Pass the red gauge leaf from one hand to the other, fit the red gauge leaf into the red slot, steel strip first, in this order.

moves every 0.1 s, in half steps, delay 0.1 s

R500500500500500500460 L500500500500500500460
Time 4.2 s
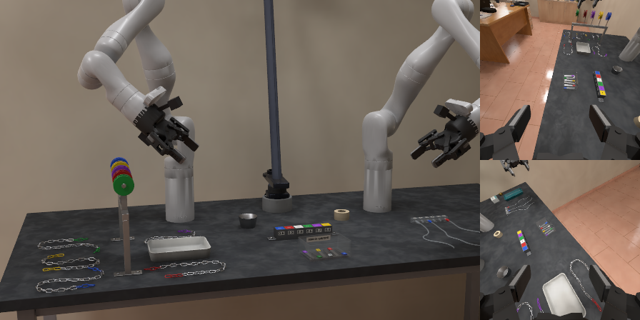C511 R467569637574566489471518406085e431470704 L617577651421556476467494594086e656479723

R508504502504504500460 L489508501504498498460
R524510507510508501460 L475518504510494497460
R543516513514514501500 L452532508516490496460
R559522516522522502460 L435544510522488495479
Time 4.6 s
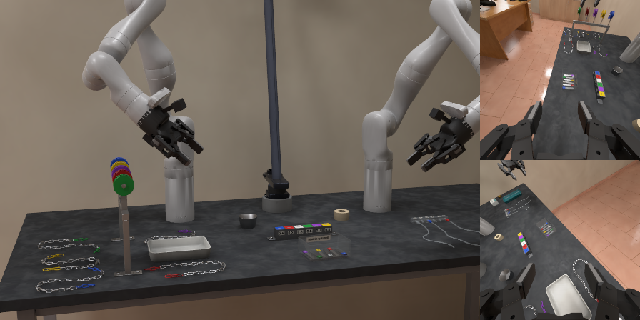C511 R471571638574567490467523408064e432469704 L613580652422558476464490593045e654479723

R567524519526526502460 L422552510528486492500
R568526520527526504468 L423554512529484491500
R568526520527526504500 L421554513528482492500
R569526522526526502500 L421556513527482490500
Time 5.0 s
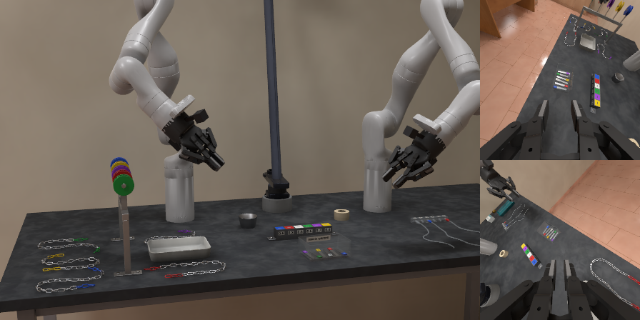C511 R486577642571570490450539423013e438468707 L596592654427566481453473584035e646478718

R569526519526526502500 L418554512528484489500
R569526519527526504500 L420554511529484491500
R569524519527526504500 L421556513528484492500
R569526522526526502500 L421556513528484492500
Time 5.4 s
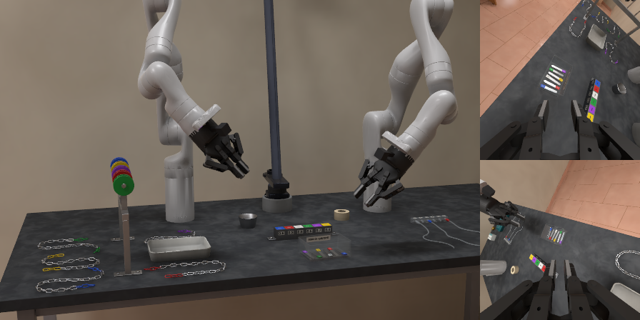C511 R501583646567573491436553444013e444467707 L578605657434574488441459570035e636479710

R565526520524524503500 L427550512525484491500
R557522517522522504500 L437542509521486493500
R543516513517518502500 L454532507518490495500
R530512509512512501500 L468522504512494496500
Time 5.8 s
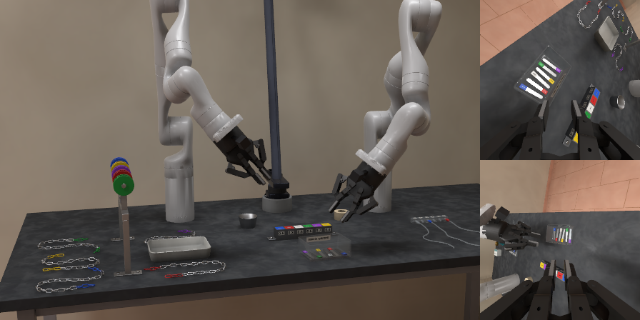C511 R516588651565576494426560469013e450468705 L562616659439579497432450553035e623484698

R516506505506506499500 L481512503505496497500
hold
hold
hold
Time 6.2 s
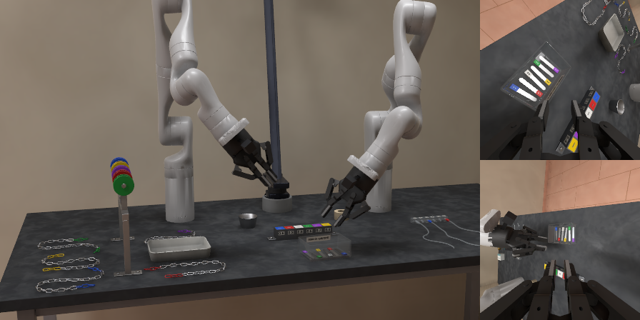C511 R518589651565576494426561473013e451468704 L559617659440580498430449550035e621485697

L500500500500500500479
L501500497500494496500
L500502496500488491500
L499506494502482487500
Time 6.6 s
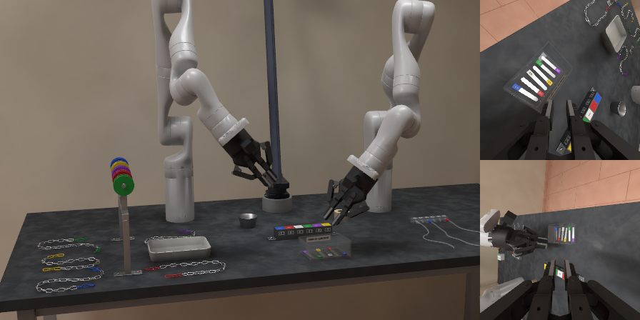C511 R518589651565576494426561472013e451468704 L559617659442581496428451548014e620484697

L500510491502474483500
L499508489501472481500
L500508491503472480500
L500508491502472478500e413486533
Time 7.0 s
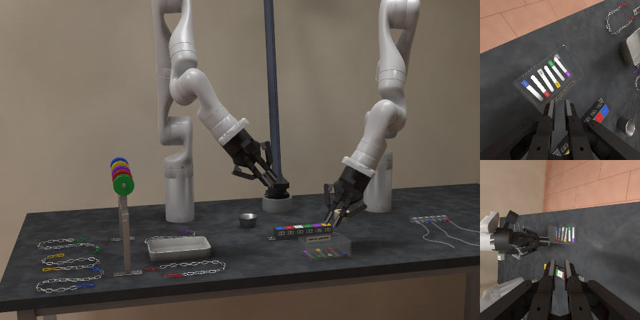C511 R518589651565576494426561472013e451468704 L560620657456589487413461529014e608480703

L499506489502472478500e400490538
L500506491503474480500e402496537
L501506488501474481500e402502537
L498508492501476481500e400510538
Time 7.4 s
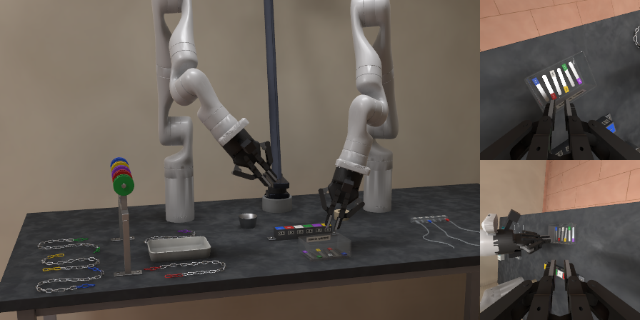C511 R518589651565576494426561472013e451468704 L560621655472594481404474510014e587479711

L498510492501476481500e396518540
L500508491501474481500e392526540
L500510491503474480500e387536543
L499514494502474478500e388548540
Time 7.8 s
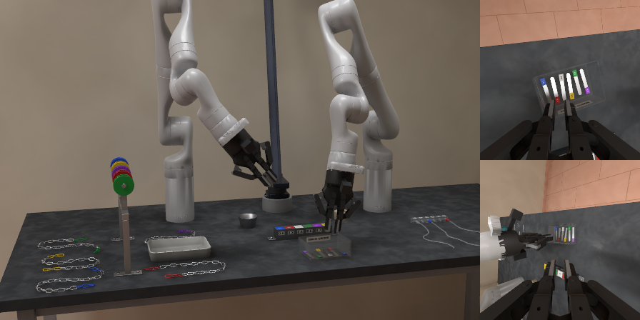C511 R518589651565576494426561472013e451468704 L559623653489597479401486490014e565484719

L497528495502474478500e397556528
L498540496502478483500e416558513
L502542499501486488500e446546497
L500536500501492493500e470530491
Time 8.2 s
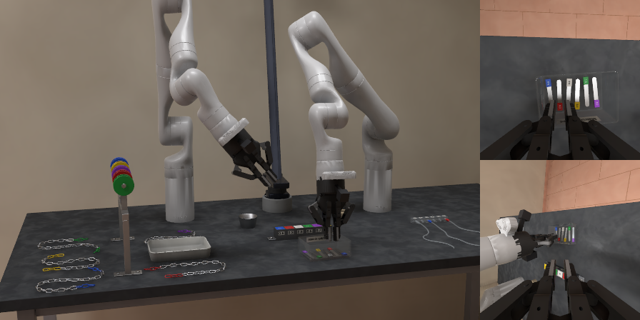C511 R518589651565576494426561472013e451468704 L559629652503598480403498475014e550493722

L498526501
L501518502
L502508499
L500504500
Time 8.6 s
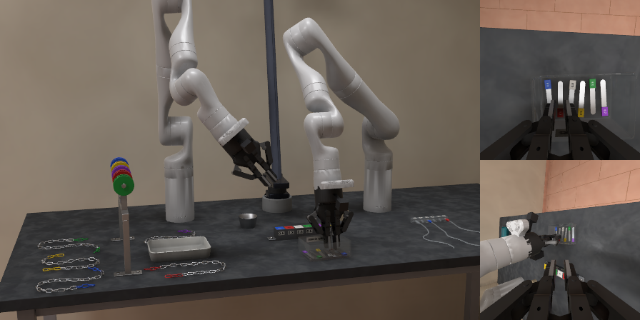C511 R518589651565576494426561472013e451468704 L559634652506598480404500472014e546498720

hold
hold
hold
hold
L500500500500500500486
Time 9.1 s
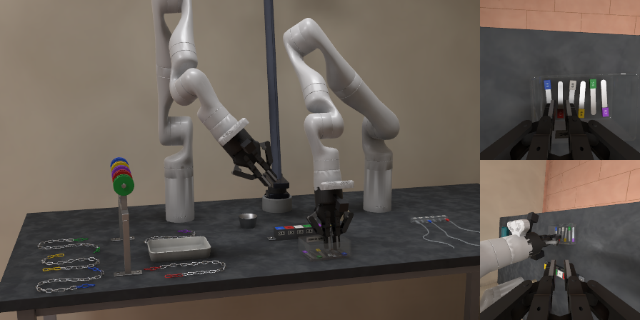C511 R518589651565576494426561472013e451468704 L559634652506598480404500473014e546498720

hold
hold
hold
hold
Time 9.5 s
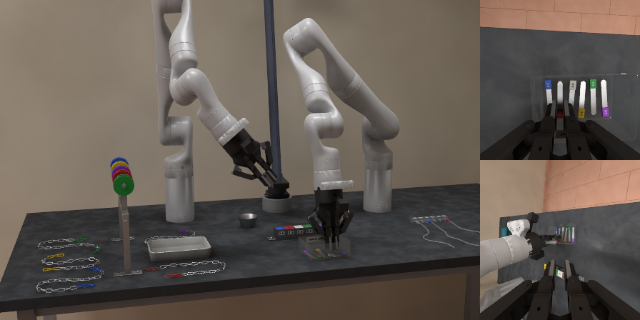C511 R518589651565576494426561472013e451468704 L559634652506598480404500473008e546498720

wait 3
L500496500
L500490500
L500472500
L500454500
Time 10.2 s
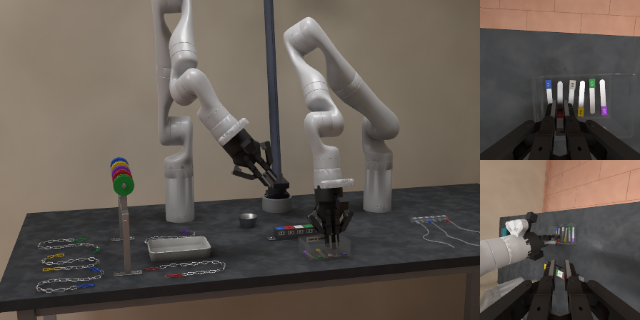C511 R518589651565576494426561472013e451468704 L559633652506598480404500473008e546497720

L500436500501498502500
L501434502504494503500
L503452501509484509500
L504476503512476514500
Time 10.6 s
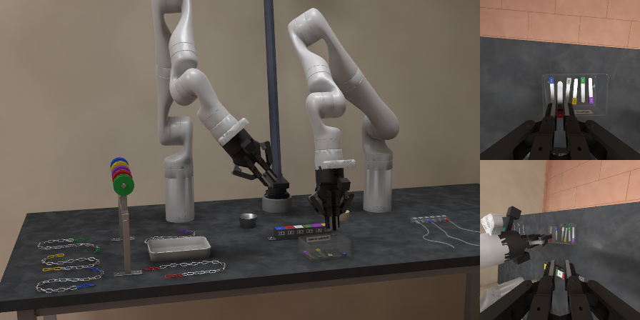C511 R518589651565576494426561472013e451468704 L559618652503599483406497467008e551490726

L505488502514472517500
R503500501 L504490503515470519500e523498467
R512500501503502501500 L506492503517470518500e522500465
R522502502505504502500 L505492502515472519500e528498464
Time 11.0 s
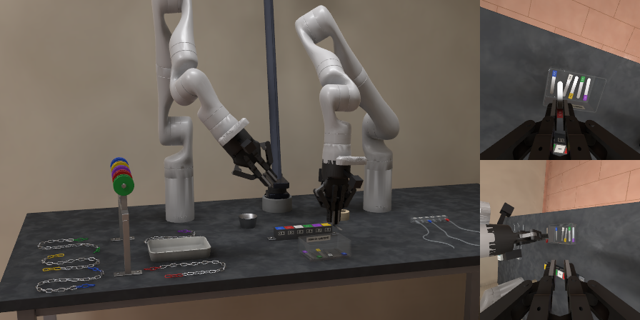C511 R519589651565576494426561473013e451468704 L560616653492599493417490446008e556489720

R532502505507508501500 L505490502516472521500e529498466
R542502507509510500500 L505490502516470521500
R547504507510510501500 L505492502515470519500
R547504507510510501500 L505492504515470519500
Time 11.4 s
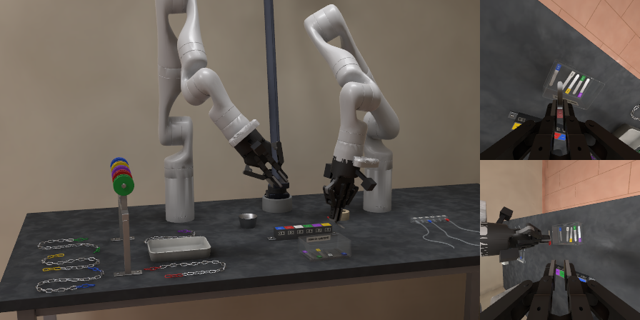C511 R526590652564577495424562481013e454468703 L561614653480598500431486429008e561489715

R548502508510510501500 L505490504515470519500
R548502506510510501500 L505490502515470519500
R548504506510510501500 L505490502515472519500
R548504506509510500500 L505490502515472519500
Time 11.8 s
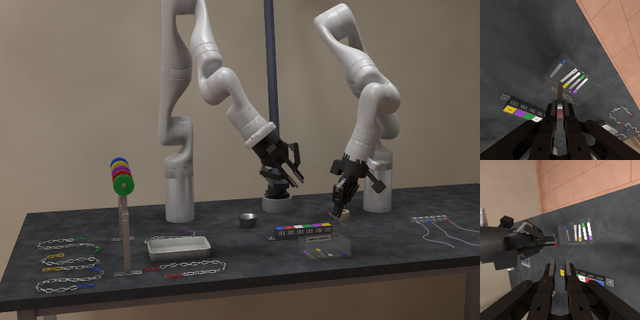C511 R537591654563578497422562492013e459469702 L562612654465594505451486414008e567488709

R547508507509508500500 L504490503515470519500
R543514504507508501500 L504490503515470519500
R539522502504506500500 L504492503515472519500
R536528503 L505492502515472519500
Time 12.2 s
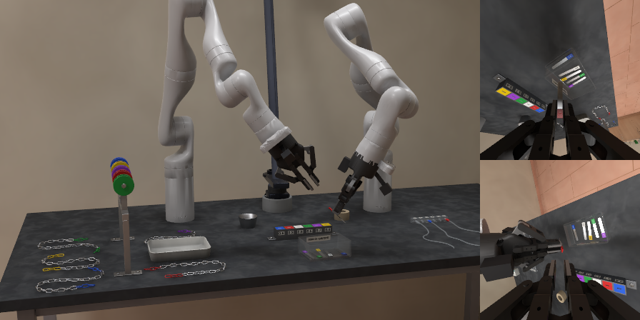C511 R548594655562578498422562502013e466472697 L563609654449586505477492403008e576489702

R530530500502500499500 L505492502514474517500e522506477
R524526498 L504492503510478515500e516506483
R515520499 L503494501508484511500
R510512501 L502496499505488509500
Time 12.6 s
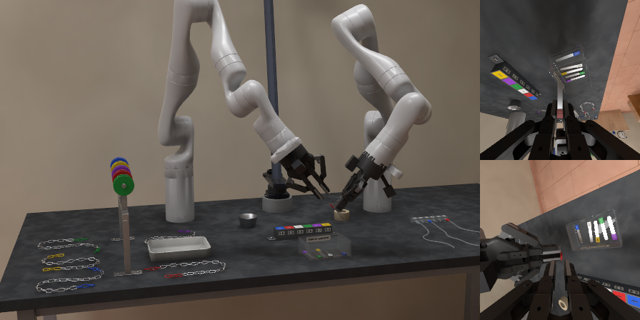C511 R553599655562578499422562502013e469475692 L564608655440580503493498400008e579489699

hold
hold
L500498500
hold
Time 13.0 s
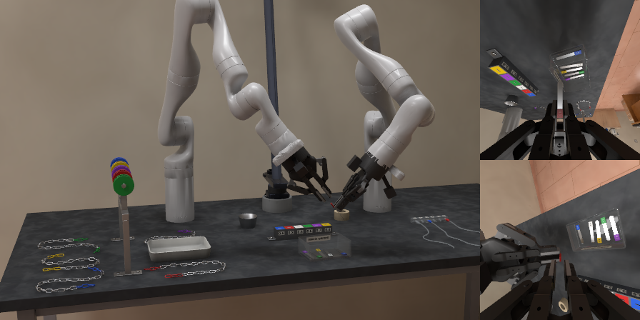C511 R554600655562578499422562502013e470476690 L564607655438578502497500400008e581490698

hold
L500500500
R504506500
R513516500499502498500
R516522500
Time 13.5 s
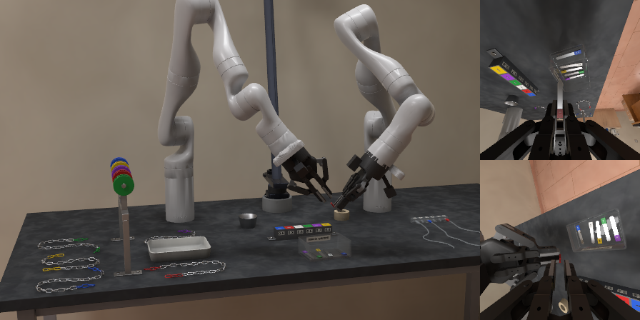C511 R555601655563578498422563502013e470476690 L564607655438578502497500400008e581490698

R512518501
R508510498
hold
hold
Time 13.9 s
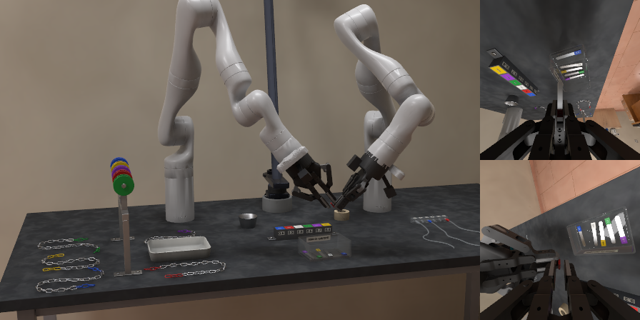C511 R557605655563578498422563503013e471479686 L564607655438578502496499400008e581490698

hold
R500500500498500501487
hold
R501498502
hold
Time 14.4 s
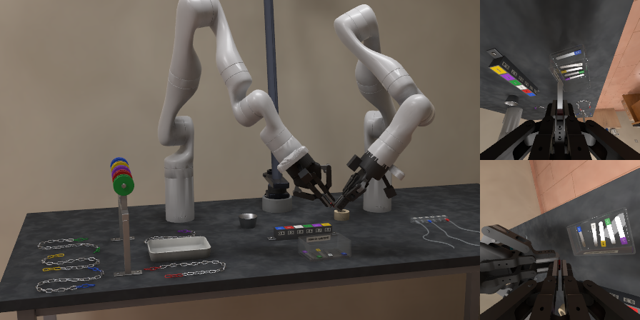C511 R557605655563578497422563502002e471479686 L564607655438578502496500400008e581490698

hold
L502500499502500499500
hold
hold
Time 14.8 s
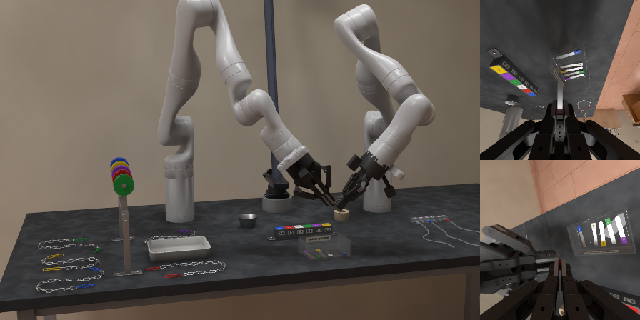C511 R557605655563578497422563502002e471478686 L564607655438578502496500400008e581490698

hold
L500502500500500500516
hold
hold
hold
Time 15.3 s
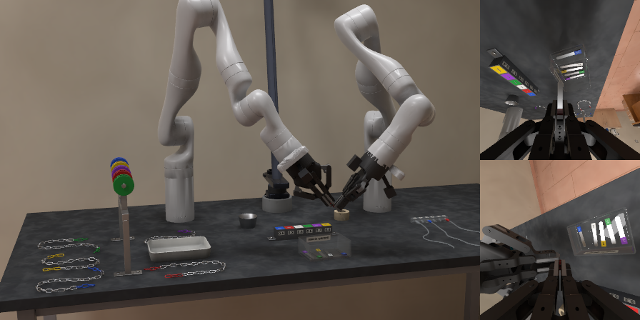C511 R557605655563578497422563502002e471479686 L564607655438578502496500400012e581490698

hold
hold
L507490501500500500540
L518476499500500500540
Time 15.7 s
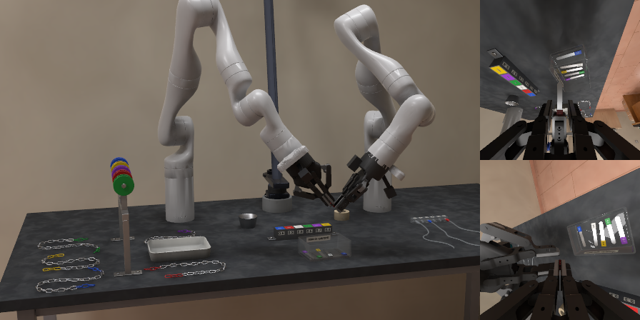C511 R557605655563578497422563502002e471478686 L564607655438578502496500400028e581490698

R497500504503504501500 L541462496500500500540
R493500508505510504500 L564458497500500500529
R489500513506516508500e520484537 L580458496
R485502519508522511500e532480555 L585466497
